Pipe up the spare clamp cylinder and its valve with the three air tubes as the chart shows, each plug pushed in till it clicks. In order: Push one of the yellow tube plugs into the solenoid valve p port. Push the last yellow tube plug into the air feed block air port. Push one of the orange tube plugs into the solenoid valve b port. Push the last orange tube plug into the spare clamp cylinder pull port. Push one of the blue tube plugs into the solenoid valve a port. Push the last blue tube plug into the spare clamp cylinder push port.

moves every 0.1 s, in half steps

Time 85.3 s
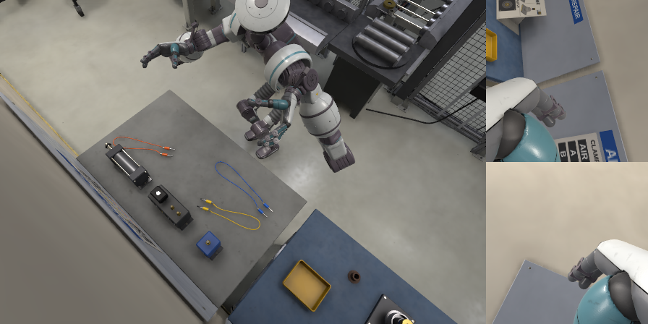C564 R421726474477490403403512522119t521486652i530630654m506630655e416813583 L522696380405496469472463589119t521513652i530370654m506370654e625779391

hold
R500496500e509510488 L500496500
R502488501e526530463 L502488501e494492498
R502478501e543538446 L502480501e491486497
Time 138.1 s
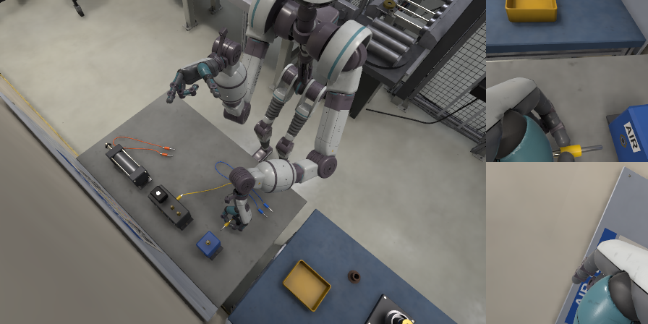C564 R471668384509490401401511490085t521486652i522629653m508555593e507784458 L497807320441579483427458554000t525459633i527431636m509445579e607791388

L487504478503498499500
L484502479
L482498480
L483498483
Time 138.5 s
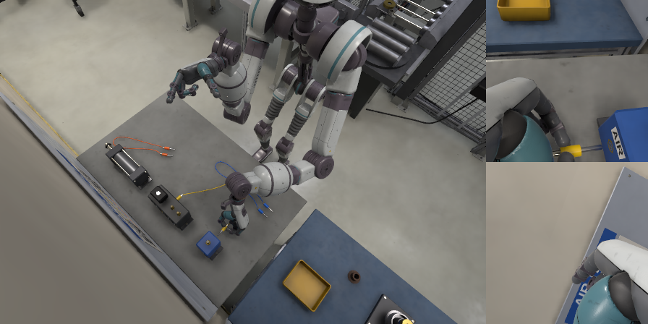C564 R470669384509490401401511490085t521486652i522629653m508555593e507784458 L493807315442580483427458553000t525459633i527431636m509445579e602789387

L485500484
L487500484
L492500488
L497500497
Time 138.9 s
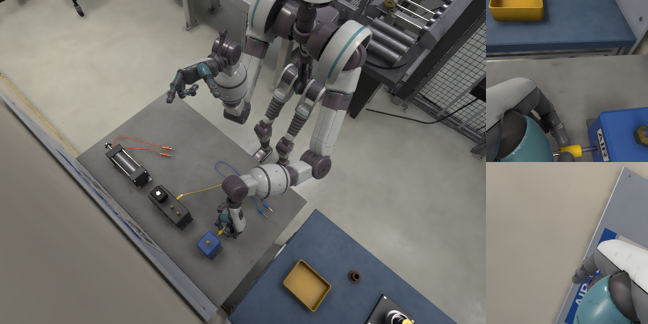C564 R470668384509490401401511490085t521486652i522629653m508555593e507784458 L491807312442580483426458553000t525459633i527431636m509445579e599788386

hold
hold
L500500500
hold
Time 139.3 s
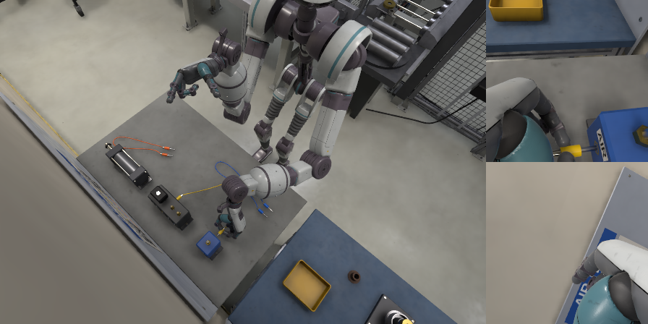C564 R471668384509490401401511490085t521486652i522629653m508555593e507784458 L491807312442580483426458553000t525459633i527431636m509445579e599788386

hold
hold
hold
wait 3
L499500497503500497500
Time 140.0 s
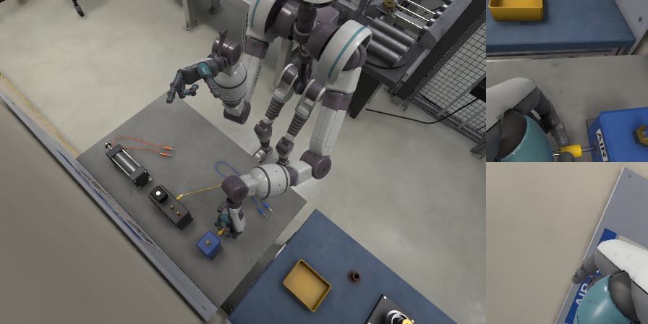C564 R471668384509490401401511490085t521486652i522629653m508555593e507784458 L491807312442580483426458553000t525459633i527431636m509445579e599788386

L495500496504500495500t502493497i501506497m500500502
L493498495504500495500t502489495i502509495m500500501
L496500494506500496500
L496498494506500496500t502487494i502511494m500500499
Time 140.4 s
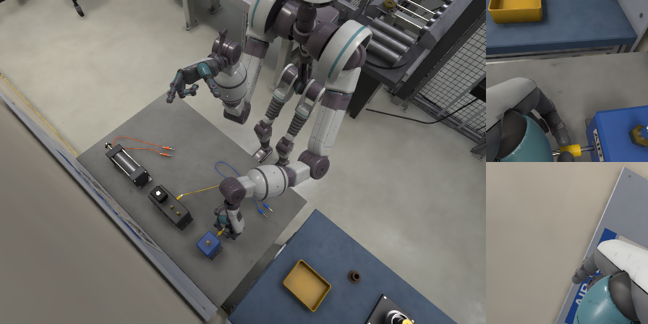C564 R471668384509490401401511490085t521486652i522629653m508555593e507784458 L490807312445582486425458551000t525458633i528431636m509445580e596786385

L494500493504500495500t503486493i502513493
L493500491504500495500t503484492i502515491
L491500490503500497500t504482491i502517490
L493500491t504480489i502519488
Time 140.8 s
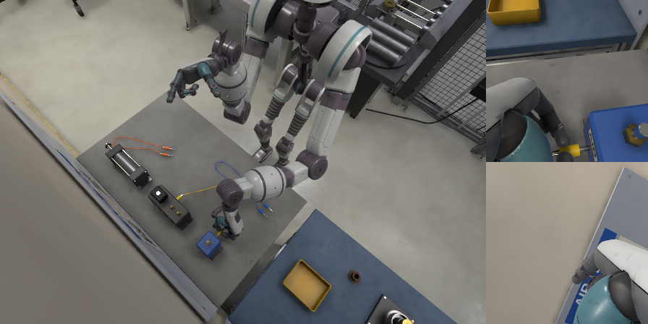C564 R471668384509490401401511490085t521486652i522629653m508555593e507784458 L489807311447584489424459550000t524457633i527431636m509445579e593784384

L495502492501498498500t505479489
L495502492m500499499e495490492
L493500489
L492500488
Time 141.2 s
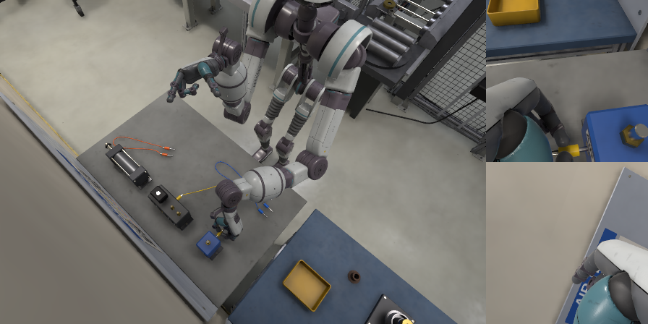C564 R471668384509490401401511490085t521486652i522629653m508555593e507784458 L488807310447584488424459550000t523457633i527431636m509444579e592783383

L492502488
L492502486
L490502486
L490502486
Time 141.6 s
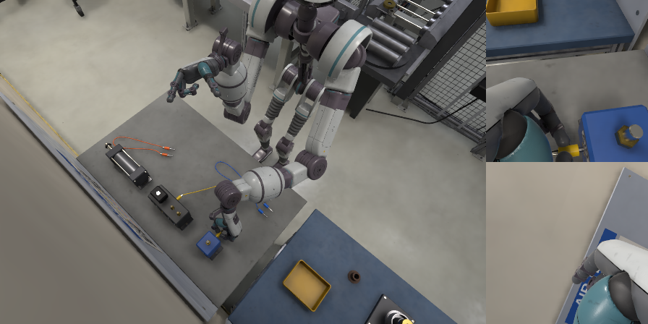C564 R471668384509490401401511490085t521486652i522629653m508555593e507784458 L487807309447584488424459550000t523457633i527431636m509444578e591783382

L492502486
L492502488
L492502488
L492502488
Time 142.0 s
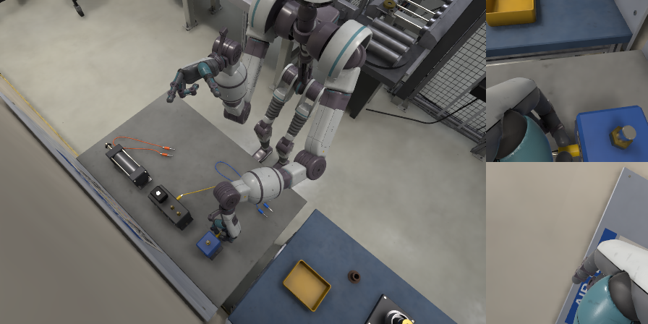C564 R471668384509490401401511490085t521486652i522629653m508555593e507784458 L486807308447584488424459550000t523457633i527431636m509444578e590782382

L492500488
L490502486
L488502485t504480490i505520487
L490502486
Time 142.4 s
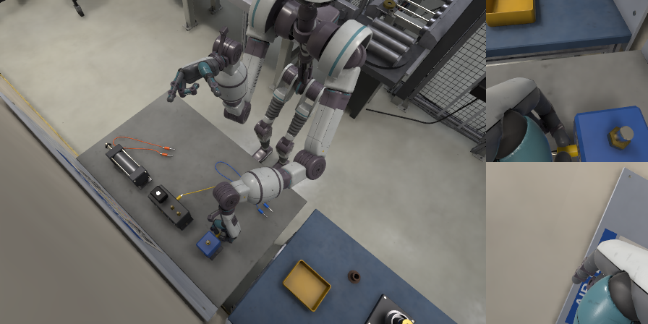C564 R471668384509490401401511490085t521486652i522629653m508555593e507784458 L486807308447584488424459550000t521457632i527430636m509444578e589782382

L490502486502500501500
hold
hold
hold
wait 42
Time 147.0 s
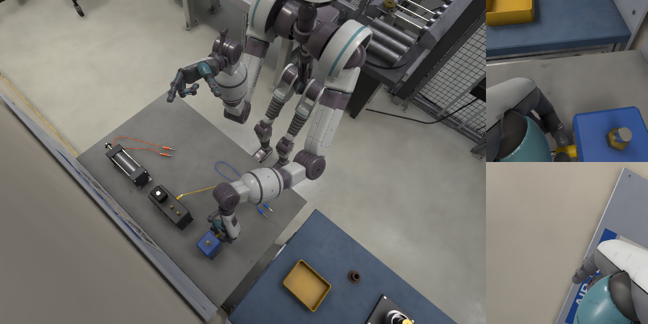C564 R471668384509490401401511490085t521486652i522629653m508555593e507784458 L486807307447584489424459550000t520457632i527430636m509444578e589781382

R481528506504496501500t500501500i500492502e450518543 L496502494
R465556515510490502500t500505501i500488502e400530593 L499502497t505486494i503515491
R453570523514484503500t500508501i500487501e374528622 L498502499500500500500t501495498i501505497
R454568528516480504500t500509501i500489500e392520620 Lt499500500i499500500
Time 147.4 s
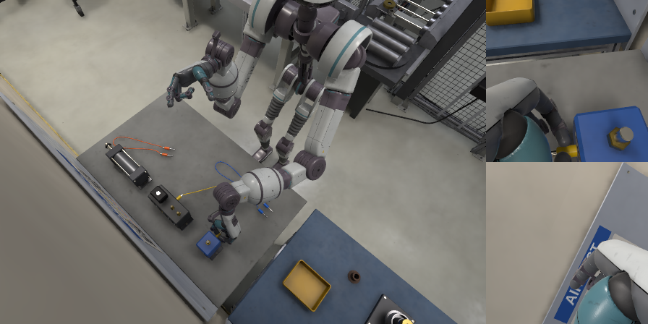C564 R466678387515496401402511485074t522491653i522617655m508555593e490789473 L486807308447584489424459550000t521457633i529431636m509444578e590782382

R454574528519478505500t500510500i500490500e421520610 L508490496t499501500i498499500
R452578527523474508500t500510500i500494500 L530466494t500502500i499499500
R448586530522472510500t500511500i500495500 L554446488i500499500
R445588533522472510500t500506500 L570434477t501503500i499495500m500501503e550486474
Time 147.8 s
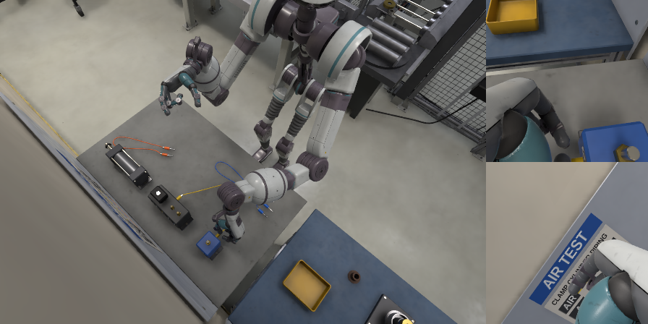C564 R456695392532511406405509469056t522504653i522607654m508555593e476793497 L492801306447584488424458550001t520458633i527429637m509444578e594781380

R445588533522472510500t500505500 L579434470t502506500i499492499m500501507e556482469
R446588531523474513500i500497500m500500499 L584434463t503508501i499491499m500500507e555480471
R444590531523474513500t500503500i499500500 L585440459t503501501i500499499m500500507e553480473
R444590531520474514500 L585440455t502501501i500499500m500500507e553476473
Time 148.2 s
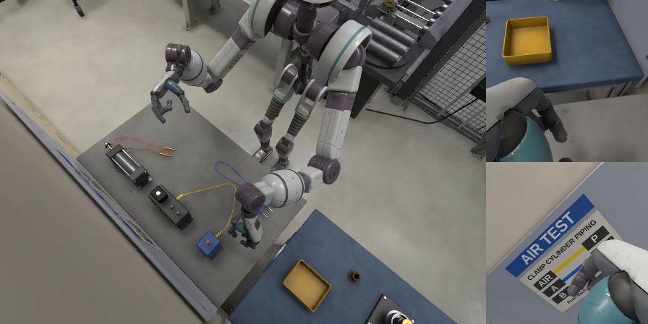C564 R445715400548529417412507452050t522509653i522605654m508555593e467793519 L509787299447584488424458550012t523465633i526421636m509445586e606778374

R444588531518472515500i500501500 L585442455t501504500i500496500m500501506e553474473
R447588529518472515500 L585442455t500508500i499492500e552472474
R447588529518474515500 L586446453t500511500i499490500e549472476
R447588527517476517500 L584446452t499511505i498490501m500500501e549470476
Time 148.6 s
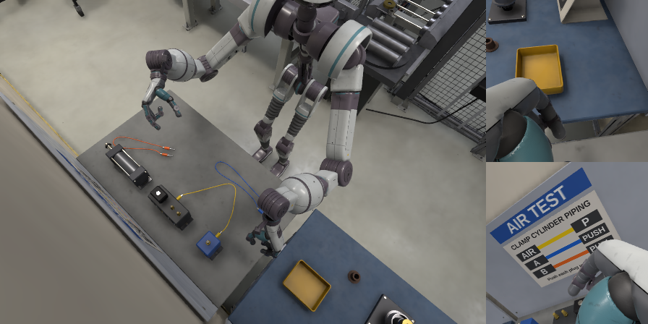C564 R434735407559545433423505436050t522510653i521605654m508555592e462789534 L528775289447584489424458550021t524472633i525414636m509446592e617772369

R447588527516474519500 L584448452t497511511i498490506e549468477
R449586528516474519500 L584446452t496510514i497490511e546466479
R449586528516474519500 L584446452t499507513i497490515e546466479
R450590526514474520500 L584448452t501508509i498492512e546464481
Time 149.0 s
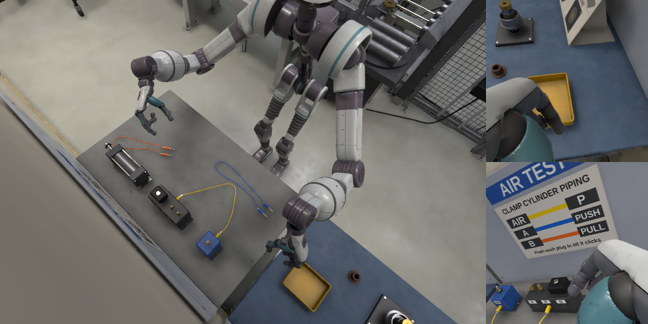C564 R424755413563560451437504423050t522510653i522605654m508555592e457785542 L546763279446584489424458550042t520485649i522399648m509445593e627765364

R450590526513474522500 L584446452t503504504i500496506e543462482
R452588527513476522500 L584444452t501501501i500498502e541460481
R456590526511476521500 L584448452t499501500e540462483
R458592527509474522500 L583448454t499501500e538460484
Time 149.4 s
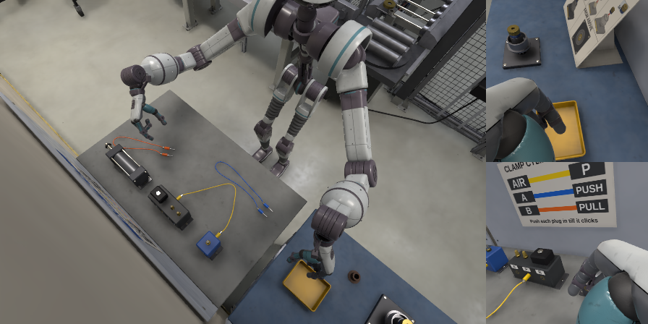C564 R413775420561573468452502412050t522510653i522605654m508555592e453781544 L564752268447584489424458550048t522489653i521394654m509445593e636757360

R461592524509474522500 L577450458t499501500
R464592523509476522500 L565460462
R472588517507478522500 L546474474
R485576512505484517500 L522486487
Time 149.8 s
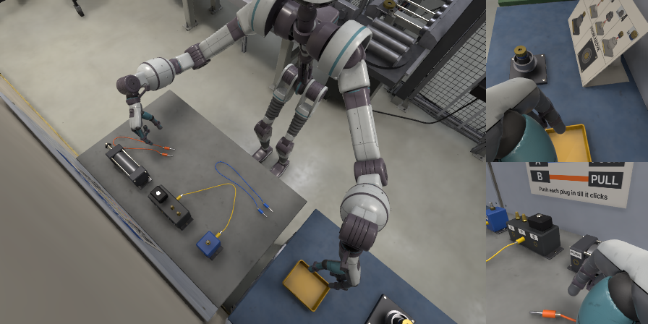C564 R406795425553583483469500405050t522510653i522605654m508555592e452779544 L578743260446584489424458550049t521490653i521394655m509445593e642750358

R495556507503492510500
R500526504
hold
R500500500
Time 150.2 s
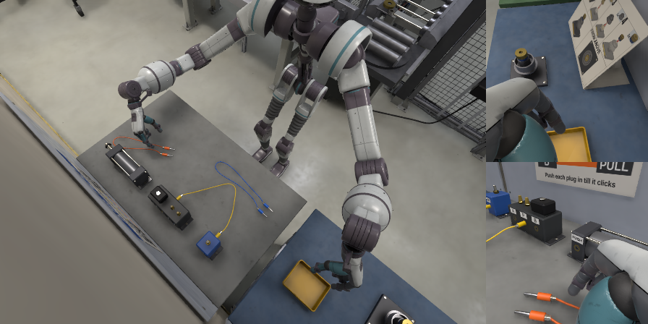C564 R405803427550585486473500404050t522510653i522605654m508555592e453780545 L578743260447584489424458550049t521490653i521394655m509445593e642749358

hold
R511504500
R536512501 L500500500
R553524500
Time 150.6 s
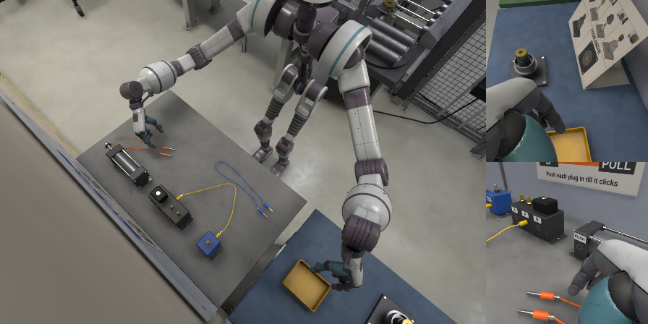C564 R409804427550586486473500404050t522510653i522605654m508555592e454782546 L578743260447584489424458550049t521490653i521394655m509445593e642749358

R556532499
R545534500500498500500
R530534498
R515526493500500500500
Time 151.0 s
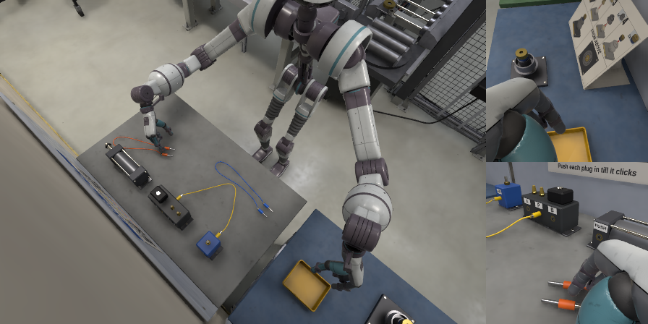C564 R418811427550586486473500404050t522510653i522605654m508555592e459786550 L578743260447584489424458550049t521490653i521394655m509445593e642750358

R504512482
R498502476
R494500475
R494500476
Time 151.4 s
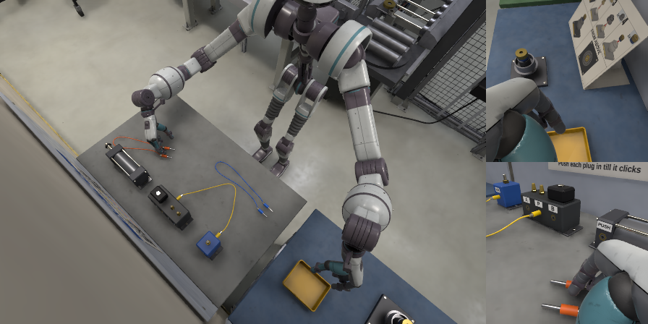C564 R419812423550586486473500404050t522510653i522605654m508555592e459787546 L578743260447584489424458550049t521490653i521394655m509445593e642749358

R494500475
R497498480t500503498i500495495
R498494493t500507491i501492489
R499492504t502511484i502491485
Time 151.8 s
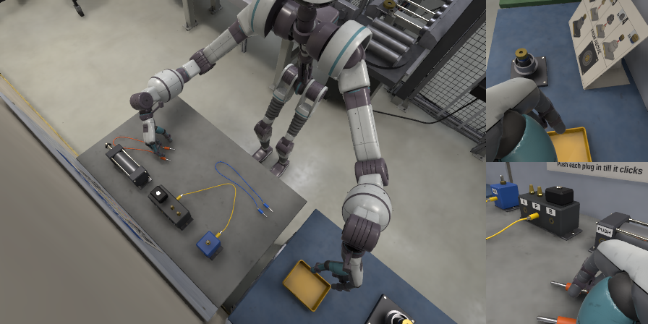C564 R418812418550586486473500404045t522512652i522601651m508555592e458786542 L578743260447584489424458550049t521490653i521394655m509445593e642750358

Rt502509483i503492486
R499498502t501508489i502491492
Rt500508495i501491497
Rt500510499
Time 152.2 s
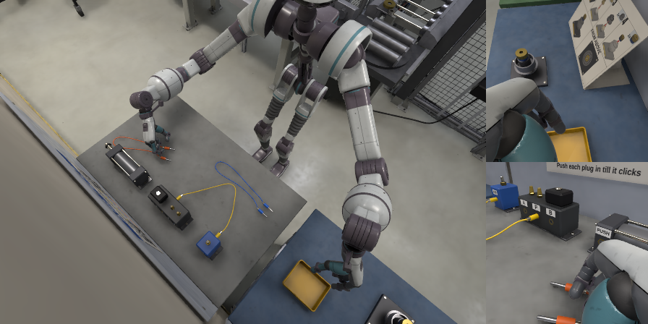C564 R417811419549586486473500404024t524527634i525587635m508555592e458786543 L578743260447584489424458550049t521490653i521394655m509445593e642750358

Ri500495500
Ri500496500
Rt500500499
R500508500t500500499i500498500
